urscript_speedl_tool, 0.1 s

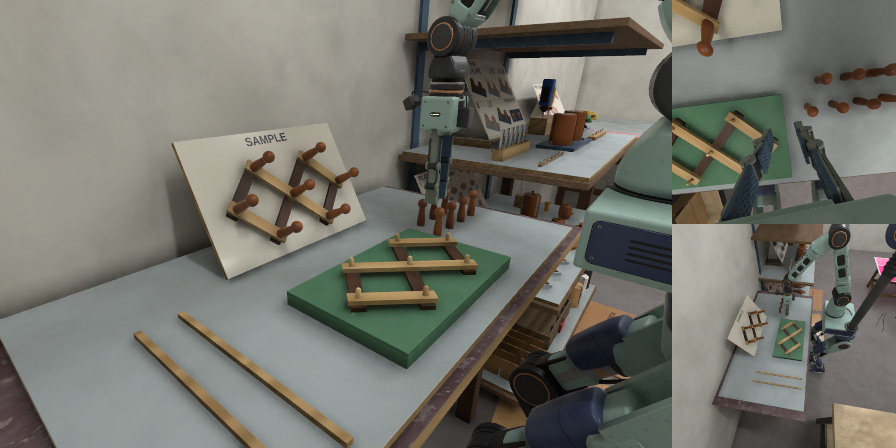R 205 219 761, -1 100 -1, 56 1 83, 38. Base. Camera 1073, 0 36 93, 100 0 0

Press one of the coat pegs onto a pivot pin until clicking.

speedl(in_tool([0.043, 0.170, 0.037, -0.01, -0.01, 0.37]), a=5)
rq_move(185)
set_base([0.000, 0.000, 0.00])
